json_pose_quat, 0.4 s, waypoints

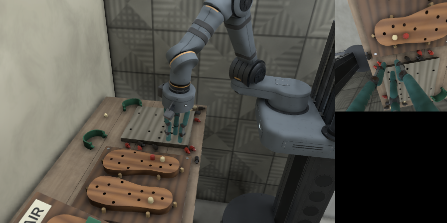R 448 180 69, 7 -9 -99, 84 55 1, 30. Camera 340 926 648, 15 -83 -54, -98 -17 0
{"arm": {"position": [0.448, 0.180, 0.069], "rotation": [0.052, 0.476, 0.878, -0.021], "gripper": 0.030}}

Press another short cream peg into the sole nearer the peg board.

{"arm": {"position": [0.426, 0.025, 0.068], "rotation": [0.024, 0.599, 0.800, -0.008]}}
